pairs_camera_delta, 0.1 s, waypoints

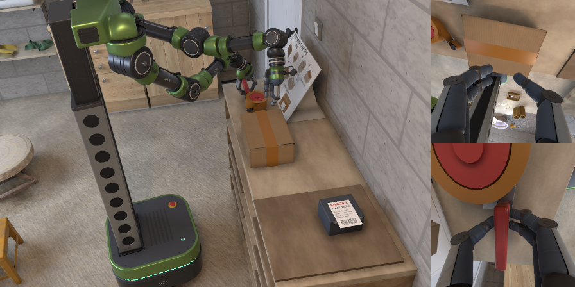R 162 -266 2201, 14 79 60, -96 26 -11, 16, tips 0 -18 146, 12 17 145, -12 14 145. L 222 -181 1711, -7 73 68, 17 68 -71, 36, tips 0 27 146, 12 -26 147, -12 -26 147. Base. Camera 1193, -8 -79 -61

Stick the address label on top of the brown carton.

R: position x=+2 y=+5 z=+6 rotation rx=-2.1 ry=-2.2 rz=+3.9 grip=+5 thumb thumb_x=+0 thumb_y=-3 thumb_z=+0 index index_x=+0 index_y=+4 index_z=+1 middle middle_x=+0 middle_y=+3 middle_z=+1 | L: position x=+0 y=+0 z=+0 rotation rx=+0.0 ry=+0.0 rz=-0.3 grip=-1 thumb thumb_x=+0 thumb_y=+0 thumb_z=+0 index index_x=+0 index_y=+0 index_z=+0 middle middle_x=+0 middle_y=+0 middle_z=+0 | base forward=+0 left=+0 turn_left=+0.0
